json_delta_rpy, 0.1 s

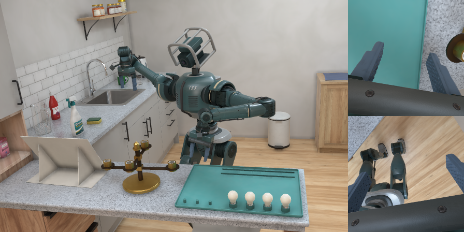R 330 -262 437, 0 0 -100, 0 -100 0, 110. L 404 340 182, 17 -12 -98, 31 -93 17, 63. Base. Camera 1530 1430 920, -64 -70 -32, -72 69 -9

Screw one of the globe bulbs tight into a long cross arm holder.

{"left": {"position": {"x": -1.2, "y": 27.8, "z": -6.2}, "rotation": {"roll": 0.2, "pitch": 1.7, "yaw": 4.5}}}
